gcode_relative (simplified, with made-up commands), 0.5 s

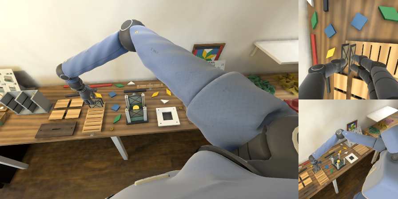R 892 120 143, 29 -11 -95, -90 31 -31, 13, tips 0 -19 177, 15 17 178, -15 17 178. Base. Camera 130 -34 908, 58 -26 -77, -40 -91 0

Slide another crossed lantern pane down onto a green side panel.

G91 G1 X2.8 Y-2.0 Z-27.4 A0.5 B-0.1 C0.0 S13.0
